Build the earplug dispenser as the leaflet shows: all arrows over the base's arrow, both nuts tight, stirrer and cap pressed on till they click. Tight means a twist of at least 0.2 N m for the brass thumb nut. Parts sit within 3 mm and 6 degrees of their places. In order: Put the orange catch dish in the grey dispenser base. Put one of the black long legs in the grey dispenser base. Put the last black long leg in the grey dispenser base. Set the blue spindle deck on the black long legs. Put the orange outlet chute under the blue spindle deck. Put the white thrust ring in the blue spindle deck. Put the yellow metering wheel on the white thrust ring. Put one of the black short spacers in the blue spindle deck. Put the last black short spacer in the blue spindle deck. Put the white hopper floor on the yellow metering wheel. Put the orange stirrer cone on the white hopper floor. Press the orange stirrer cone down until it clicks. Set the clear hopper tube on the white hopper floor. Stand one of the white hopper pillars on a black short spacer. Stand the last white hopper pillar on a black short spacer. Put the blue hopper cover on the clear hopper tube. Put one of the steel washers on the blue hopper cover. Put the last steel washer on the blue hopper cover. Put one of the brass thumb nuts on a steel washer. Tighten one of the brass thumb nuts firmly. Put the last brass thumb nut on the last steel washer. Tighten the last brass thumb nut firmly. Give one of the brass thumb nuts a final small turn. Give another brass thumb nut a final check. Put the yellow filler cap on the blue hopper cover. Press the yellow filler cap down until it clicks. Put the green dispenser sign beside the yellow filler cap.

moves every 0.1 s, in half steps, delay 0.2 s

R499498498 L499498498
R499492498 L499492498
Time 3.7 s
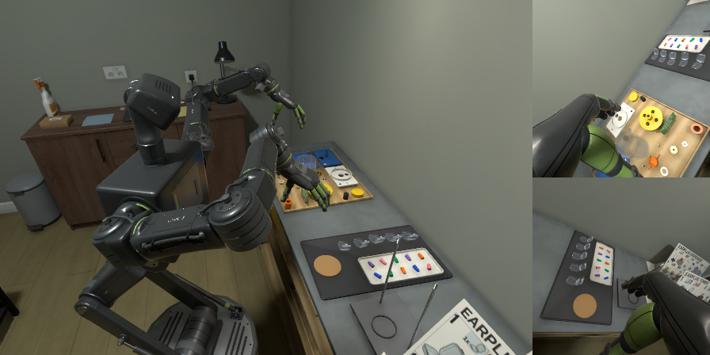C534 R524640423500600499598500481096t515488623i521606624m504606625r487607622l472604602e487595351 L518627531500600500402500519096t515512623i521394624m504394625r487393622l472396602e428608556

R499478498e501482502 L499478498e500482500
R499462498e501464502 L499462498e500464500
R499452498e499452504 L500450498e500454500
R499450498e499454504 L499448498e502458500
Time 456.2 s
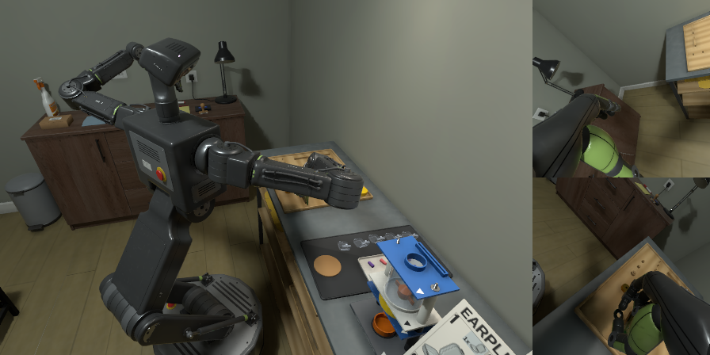C534 R528687493499600502455498589007t518529607i519556609m507545564r490541558l478541553e544617400 L386612597500600500433500426096t515512623i521394624m504394625r487393622l472396602e318593533

R544458409500518502500
R544458409500518500500
R542458412500516500500
R544458409500518502500e435490428
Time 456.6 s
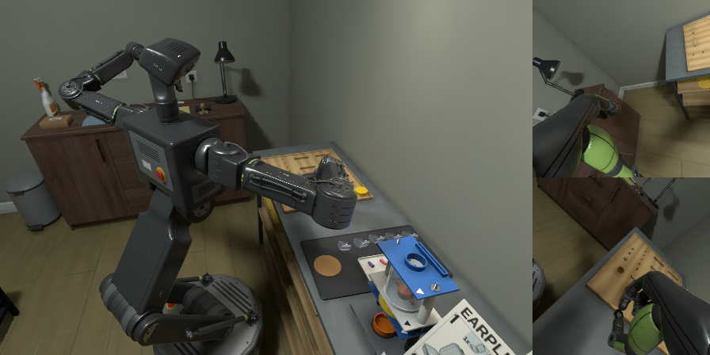C534 R537678474499600503468497595007t518529607i519557609m507545564r490541558l478541553e532613379 L386612597500600500433500426096t515512623i521394624m504394625r487393622l472396602e318593533

R544458409500518502500e434496436
R544458409500518502500e434500444
R544458411500518500500e437502454
R544458411500518500500e442504461
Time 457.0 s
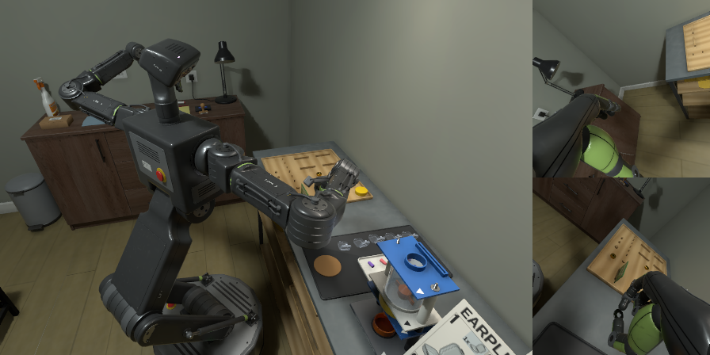C534 R546669454499600504481496598007t518529607i519557609m507545564r490541558l478541553e517611365 L386612597500600500433500426096t515512623i521394624m504394625r487393622l472396602e318593533

R544458411500518502500e449504469
R546458409500518502500e456504476
R544458411498518502500
R544458411498518500500
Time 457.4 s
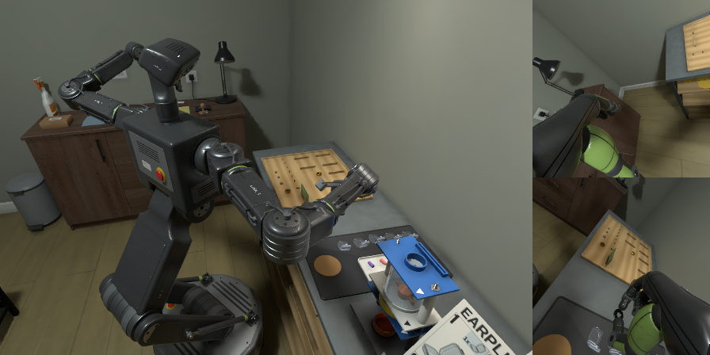C534 R555660434499600505495495600007t518529607i519556609m507545564r490541558l478541553e505612358 L386612597500600500433500426096t515512623i521394624m504394625r487393622l472396602e318593533

R544458411500518500500
R546458411500518500500
R546458411500518502500
R544460411500518502500
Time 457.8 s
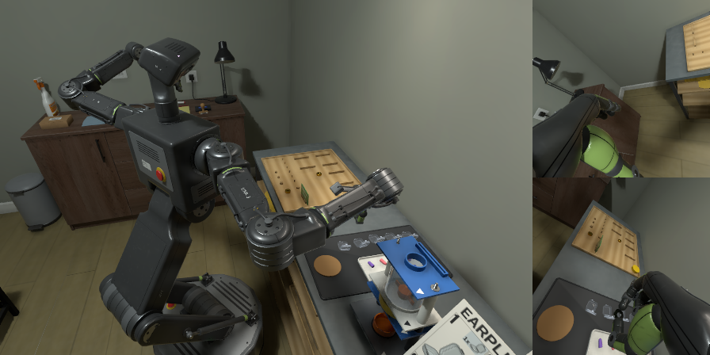C534 R565650415500600506508494599007t518529607i519556609m507545564r490541558l478541553e500612355 L386612597500600500433500426096t515512623i521394624m504394625r487393622l472396602e318593533

R542460416500518500500t498502498i501494496r500501499l500500499
R541464422498516500500
R536470432498514500500
R529480443500512500500
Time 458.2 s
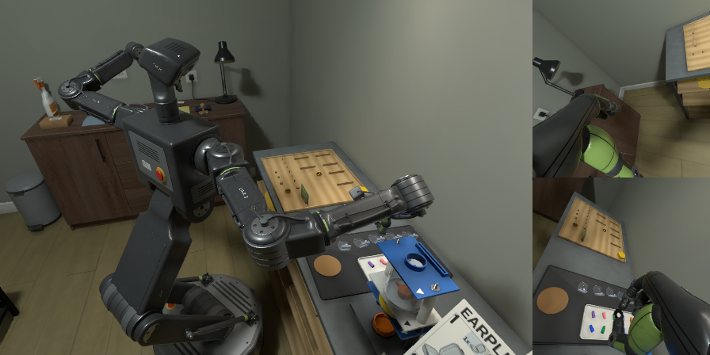C534 R574642396500600507521493598007t517529607i519556608m507545564r490542557l478541552e501610356 L386612597500600500433500426096t515512623i521394624m504394625r487393622l472396602e318593533

R522492460500510500500
R518502474498506500500
R509506487
R504504498
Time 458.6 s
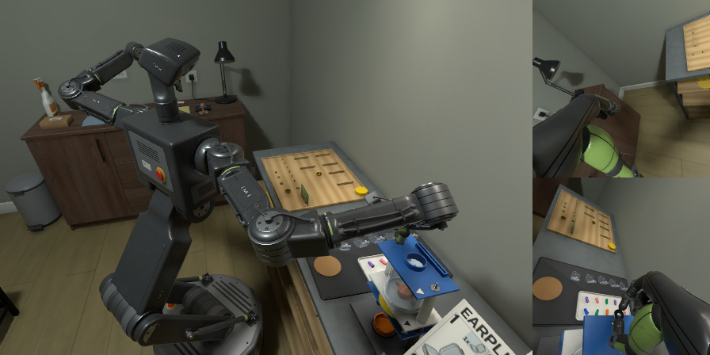C534 R579640385500600507528494596007t517529607i519556608m507545564r490542557l478541552e503610357 L386612597500600500433500426096t515512623i521394624m504394625r487393622l472396602e318593533

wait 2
R500498502
R500500502498502502500
R502502504498502504500
R505504508498500504500
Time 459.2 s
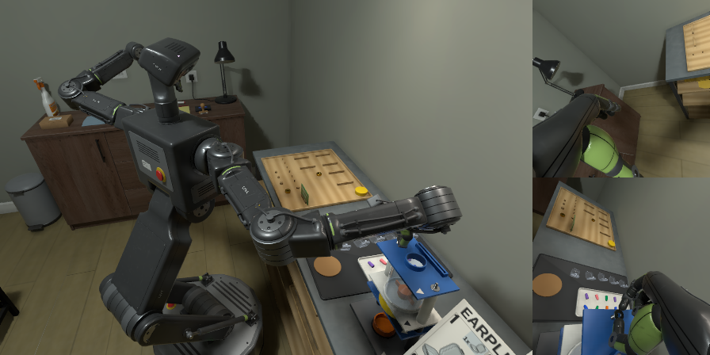C534 R579641385500600506529494596007t517529607i519556608m507545564r490542557l478541552e503610357 L386612597500600500433500426096t515512623i521394624m504394625r487393622l472396602e318593533

R505506508499500506500
R503504506
R500500504498500502500
hold
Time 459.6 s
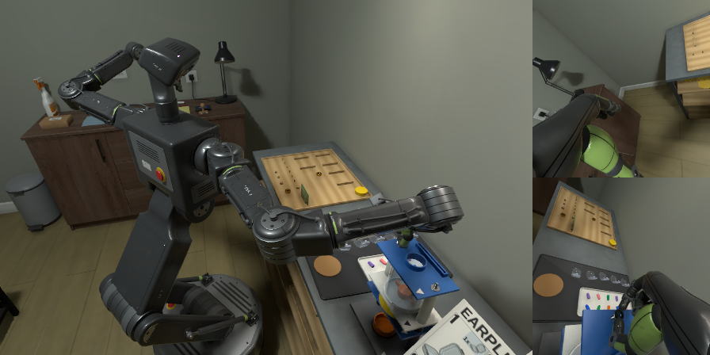C534 R580642386496600505529496596007t517529607i519556608m507545564r490542557l478541552e505609358 L386612597500600500433500426096t515512623i521394624m504394625r487393622l472396602e318593533

hold
hold
hold
hold
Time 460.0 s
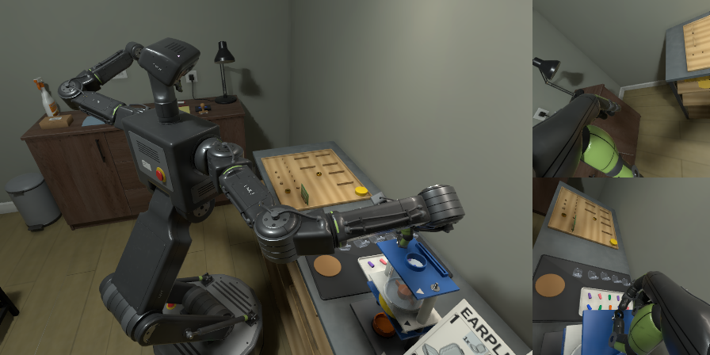C534 R579642386496600505529497596007t517529607i519556608m507545564r490542557l478541552e505609358 L386612597500600500433500426096t515512623i521394624m504394625r487393622l472396602e318593533

R501500506
hold
R500498504
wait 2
R500498504498500498500
R500498504498500496500
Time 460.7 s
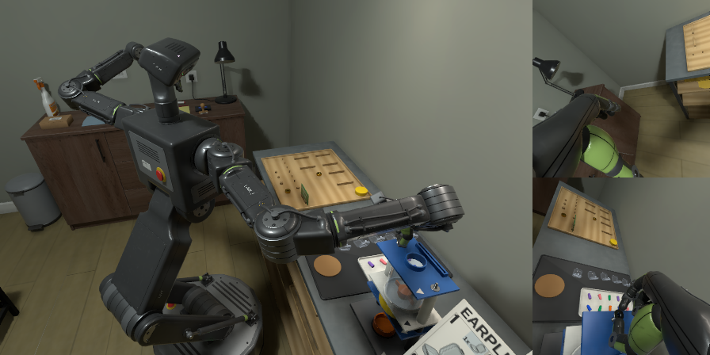C534 R579642386496600505529497596007t517529607i519556608m507545564r490542557l478541552e505609358 L386612597500600500433500426096t515512623i521394624m504394625r487393622l472396602e318593533

R500498502495500494500
hold
R500498502498500498500
hold
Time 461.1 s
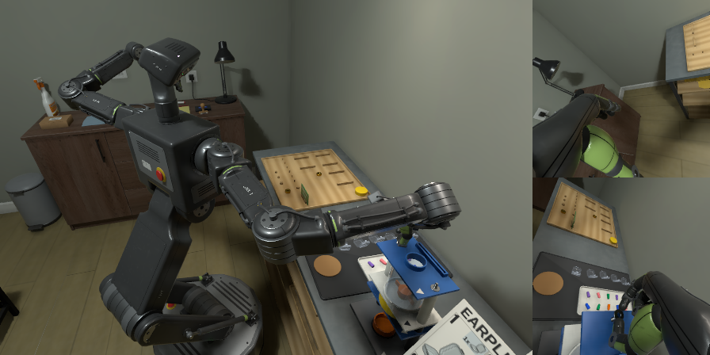C534 R579642386499600502529498596007t517529607i519556608m507545564r490542557l478541552e504609357 L386612597500600500433500426096t515512623i521394624m504394625r487393622l472396602e318593533

hold
R500498502500500498500
R500498502497500494500
hold
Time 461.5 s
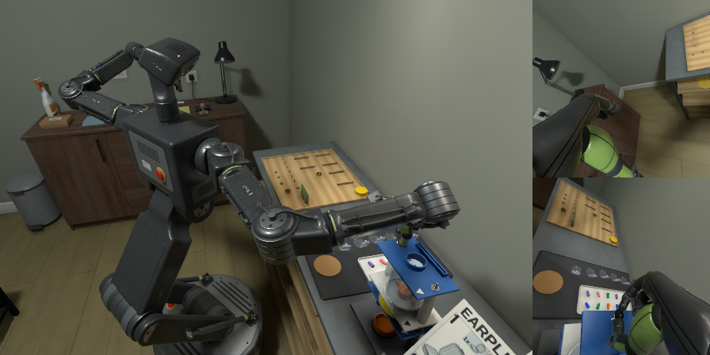C534 R580642386500600502529498596007t517529607i519556608m507545564r490542557l478541552e504609357 L386612597500600500433500426096t515512623i521394624m504394625r487393622l472396602e318593533

hold
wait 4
R500502502
R500506502
R500508502
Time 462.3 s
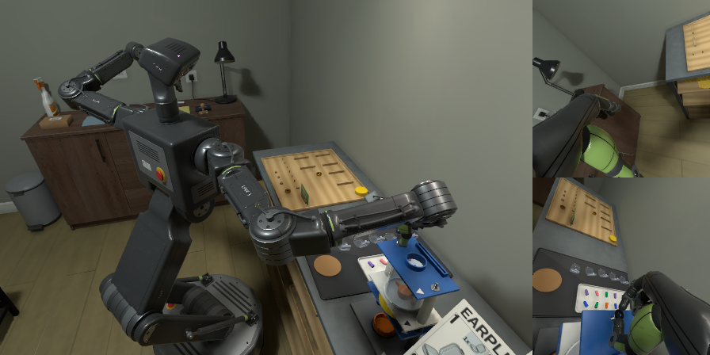C534 R580642386502600501529499596007t517529607i519556608m507545564r490542557l478541552e503609357 L386612597500600500433500426096t515512623i521394624m504394625r487393622l472396602e318593533

R500508502
R500508502
R500496502i501495498
hold
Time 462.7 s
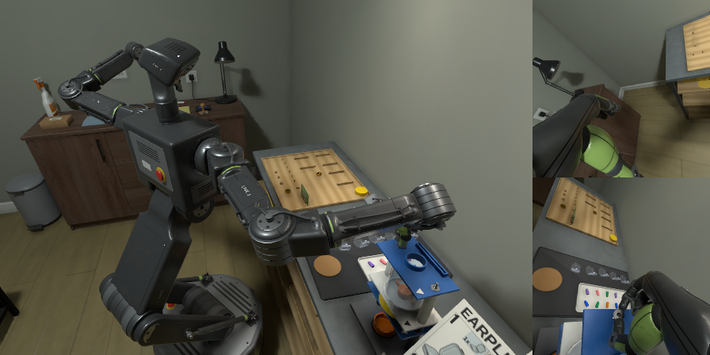C534 R580644386502600501529499596006t516529606i519556608m507545564r490542557l478541552e503609356 L386612597500600500433500426096t515512623i521394624m504394625r487393622l472396602e318593533

hold
hold
hold
hold
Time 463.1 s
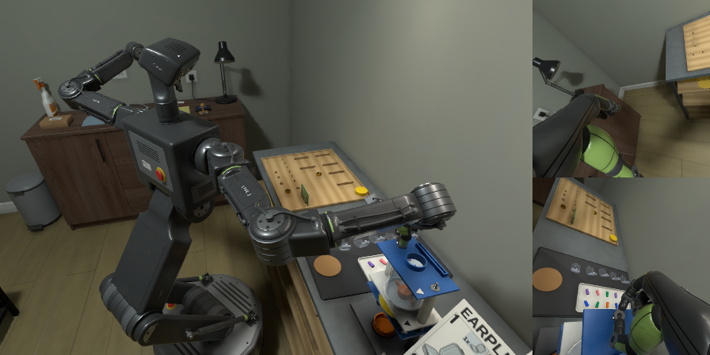C534 R579643386502600501529499596006t516529607i519556608m507545564r490542557l478541552e503609356 L386612597500600500433500426096t515512623i521394624m504394625r487393622l472396602e318593533

R502498502498500504500
R502498502499500510500
R500500504499500512500
R500500504501500512500
R500498502501500512500
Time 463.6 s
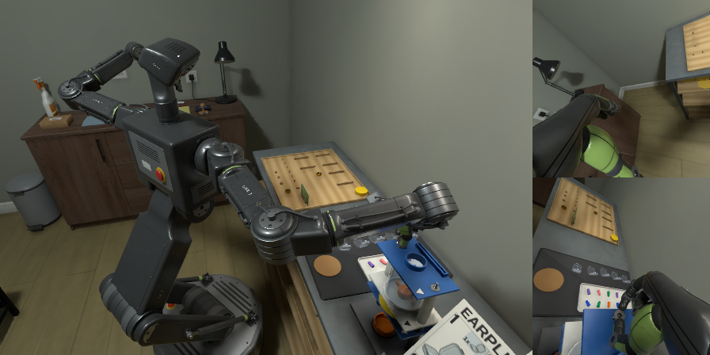C534 R579643386497600500529500596006t516529607i519556608m507545564r490542557l478541552e505609358 L386612597500600500433500426096t515512623i521394624m504394625r487393622l472396602e318593533

R502496502499500512500
R502498502499500514500
R500498504499500514500
R500498504499500512500
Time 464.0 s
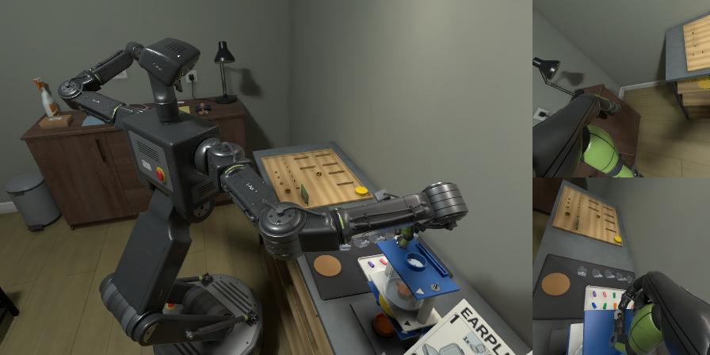C534 R579643386487599501529503596006t516529607i519556608m507545564r490542557l478541552e509608360 L386612597500600500433500426096t515512623i521394624m504394625r487393622l472396602e318593533

R500498502499500512500
R500498502501500512500
R502498502501500510500
R502500502499500506500
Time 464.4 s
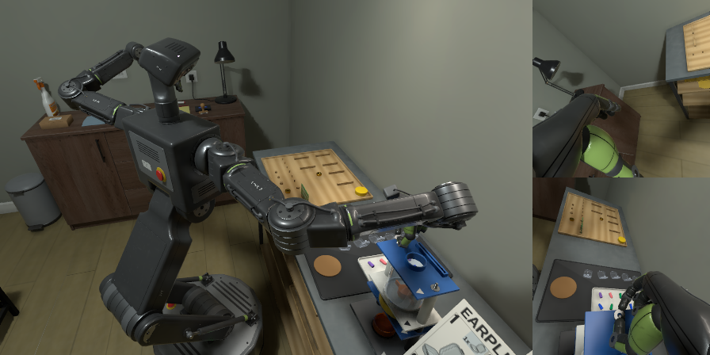C534 R579643386479598501529505596006t516529607i519556608m507545564r490542557l478541552e513607362 L386612597500600500433500426096t515512623i521394624m504394625r487393622l472396602e318593533

R500500502
hold
R500498502500500500500
R500498502t501502499i500496498
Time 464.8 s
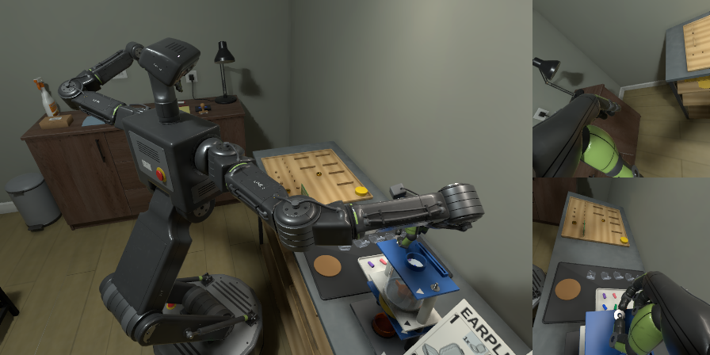C534 R579643386475597501528506596006t516529607i519556608m507545564r490542557l478541552e514607363 L386612597500600500433500426096t515512623i521394624m504394625r487393622l472396602e318593533

hold
R502498504498500502500
R502500504496500502500
R502500502496500502500
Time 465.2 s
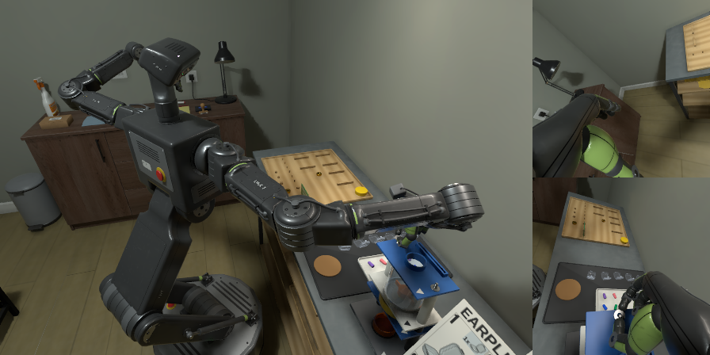C534 R579643386475597501528506596006t517529607i519556608m507545564r490542557l478541552e515607363 L386612597500600500433500426096t515512623i521394624m504394625r487393622l472396602e318593533

R502500502496500502500
R502504502
R500506502
R500508502
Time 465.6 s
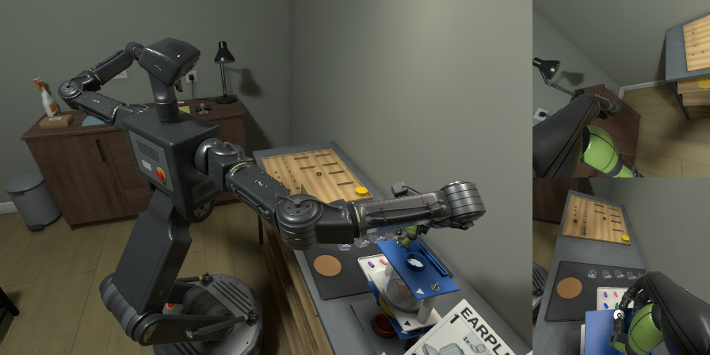C534 R579644386473596498528510595006t517529607i519556608m507545564r490542557l478541552e516607364 L386612597500600500433500426096t515512623i521394624m504394625r487393622l472396602e318593533

R500508502
R500508504
R500508504
R500508502
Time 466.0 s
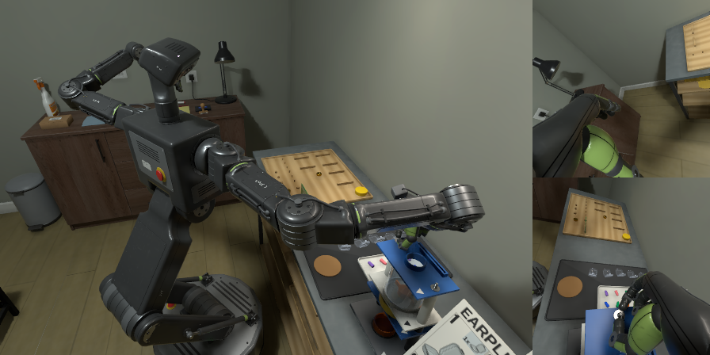C534 R579645386473596498528510595006t517529607i519556608m507545564r490542557l478541552e516607364 L386612597500600500433500426096t515512623i521394624m504394625r487393622l472396602e318593533

R500506502
R500504502
hold
R500498502
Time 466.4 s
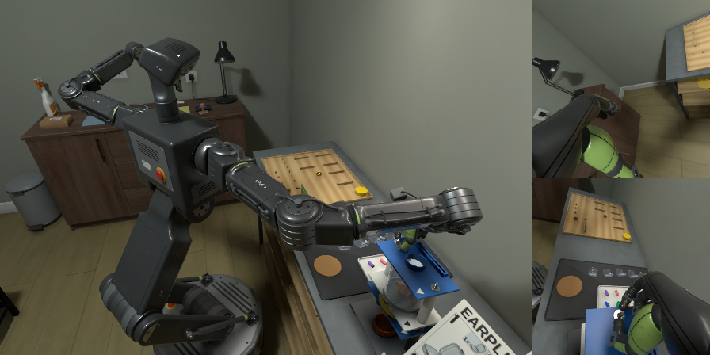C534 R579647386473596499528509595006t517529607i519555607m507545564r490542557l478541552e515607364 L386612597500600500433500426096t515512623i521394624m504394625r487393622l472396602e318593533

hold
R500500502t500503497
hold
hold
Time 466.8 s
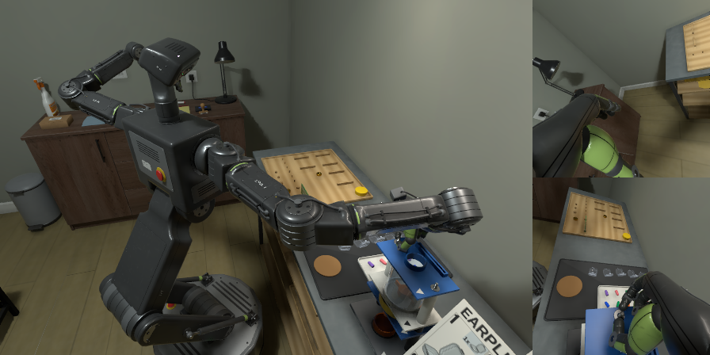C534 R579647386473596498528509595006t517529607i519555608m507545564r490542557l478541552e515607363 L386612597500600500433500426096t515512623i521394624m504394625r487393622l472396602e318593533

hold
Rt500502498i500498499
Rt500501500i500499500
Rt500499500i500501500
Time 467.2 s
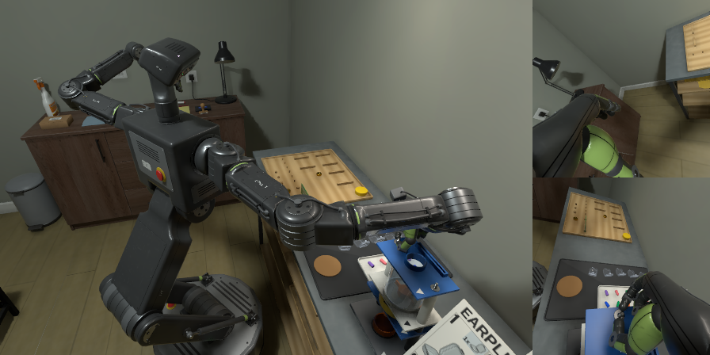C534 R579647386473596498528509595006t517529607i519556608m507545564r490542557l478541552e515607363 L386612597500600500433500426096t515512623i521394624m504394625r487393622l472396602e318593533

Rt500496500i500503500
Rt499494500i499507500
Ri498514500m500499505r500499502l500500502
Rt500500499i498514500m500500506r500498506l501498505
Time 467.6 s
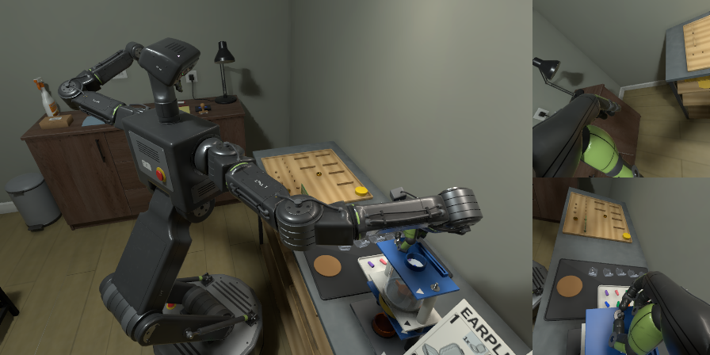C534 R579647386473596498528510595009t517527607i519557607m507545564r490542557l478541552e515607363 L386612597500600500433500426096t515512623i521394624m504394625r487393622l472396602e318593533

Ri499512500m500500506
Rt501503499i499505500m499500505l500500503
Ri500498501m499499504r500500502l500500503
R500496502i500495501r500500502l500500502
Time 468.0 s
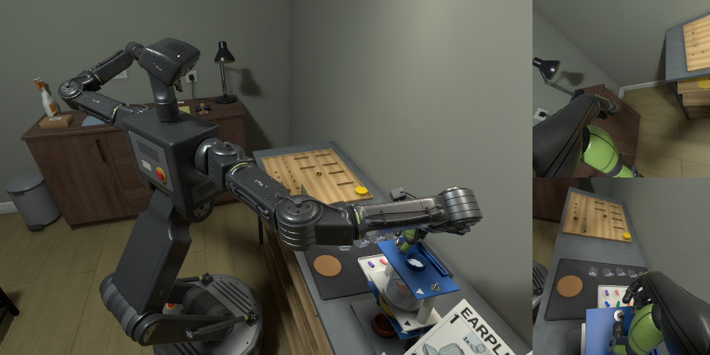C534 R579647386473596498528510595018t517525606i517573607m507544571r490540563l479539557e515607363 L386612597500600500433500426096t515512623i521394624m504394625r487393622l472396602e318593533

R500486502
R500476502m500500501r500500502l501500501
R500468502
R500468502
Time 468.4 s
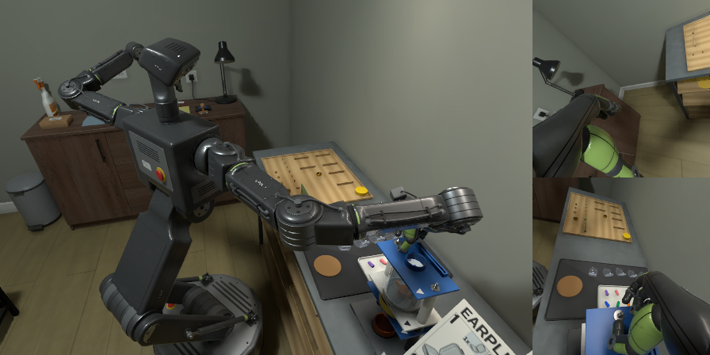C534 R579645386473596498528510595014t517526606i517568608m506543574r490540564l478539559e516607364 L386612597500600500433500426096t515512623i521394624m504394625r487393622l472396602e318593533

R500480502
hold
R500498504500500502500
hold
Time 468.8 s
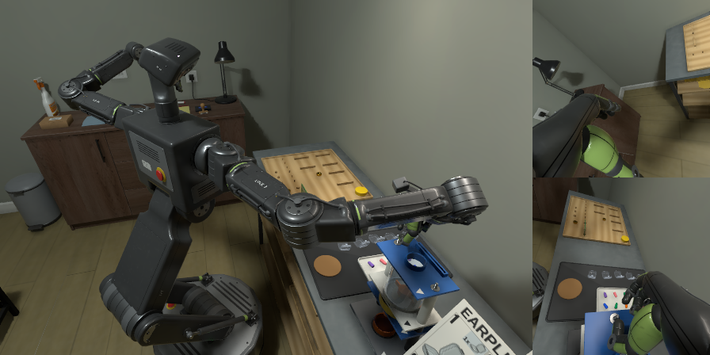C534 R579640386473596498528510595014t517527606i517568608m506543574r490540565l479539559e516607364 L386612597500600500433500426096t515512623i521394624m504394625r487393622l472396602e318593533

hold
hold
Rt501497505i500504506m500500505
Rt501486515i499516515m499505524
Rt501472517i501528516m499528544
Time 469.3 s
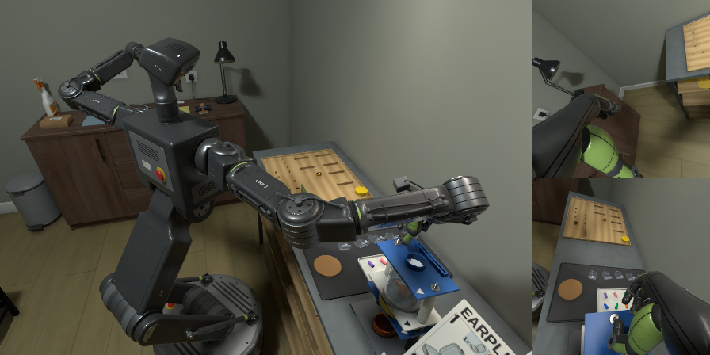C534 R579640386472596499528510595015t517526607i517569609m506543575r490540565l479539559e517607364 L386612597500600500433500426096t515512623i521394624m504394625r487393622l472396602e318593533

Rt498467511i504531509m500551545
Rt498475504i504517503m502559528
Rt497488500i503509499m501540508
Rt498494499i504503499m501519499
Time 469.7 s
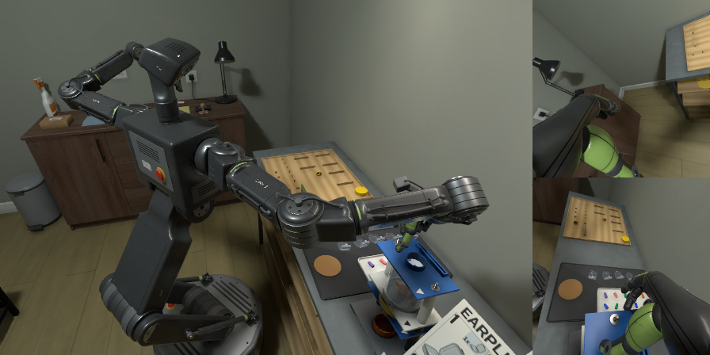C534 R579640386472596499528510595087t517493624i520603625m505588626r490540565l479539559e517607364 L386612597500600500433500426096t515512623i521394624m504394625r487393622l472396602e318593533

hold
Ri502501500m500502500
R500496502t500507501i501490501m500492500
R499484506t500512501i500483501m500487500
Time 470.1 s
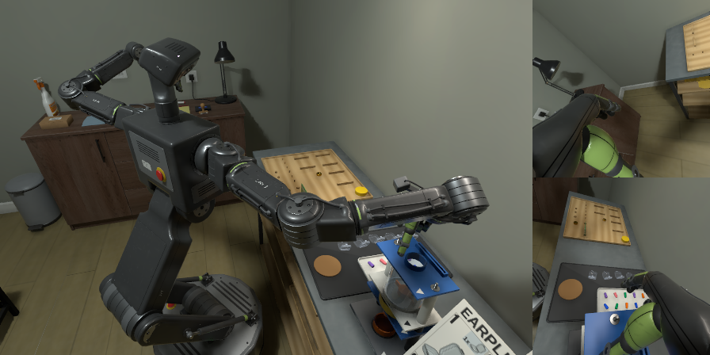C534 R579640386472596499528510595096t515488623i524606624m506607625r490540565l479539559e517607364 L386612597500600500433500426096t515512623i521394624m504394625r487393622l472396602e318593533

R498476516t500513501i500486501m500488500
R496478539498502498500t500513500i500488500m500488500
R494490559498504496500t500512500i500487500m500488500
R491504575500506496500t500513500m500488500
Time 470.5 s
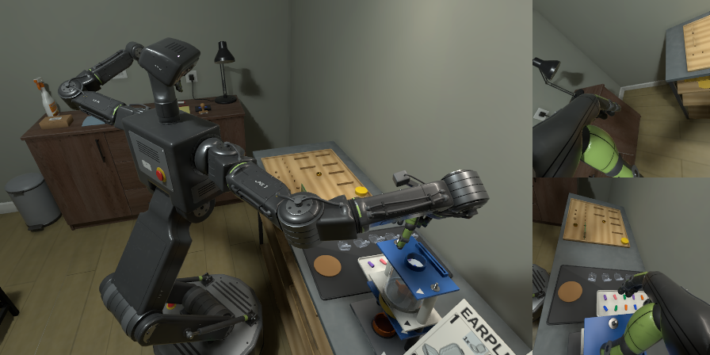C534 R579637389473596498529510595074t515502624i524589625m506593625r490540565l479539559e516606364 L386612596500600500433500426096t515512623i521394624m504394625r487393622l472396602e318593533

R488518588500506496500t500513500i500489500m500488500
R489528595500506496500t500511500i500495500m500489500
R489532599500506496500t500503500i500496500m500495500
R489534601502508496500t500502500i500498500m500496500
